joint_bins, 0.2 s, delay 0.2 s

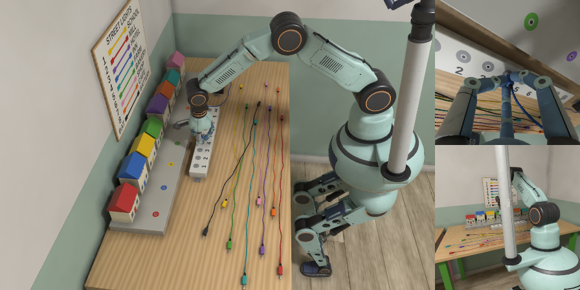R joints -8 40 82 -14 49 107, 552 43 817, 1 -16 -99, 0 -99 16, 11, tips 0 -9 142, 15 5 145, -14 5 145. Torso joints 211. Base. Camera 329 1078 1790, 11 -71 -69, -99 -13 -2

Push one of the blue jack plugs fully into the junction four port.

130 128 129 133 127 123 21 128 128 128 128 128 128 128 128 128 128 128 128 128
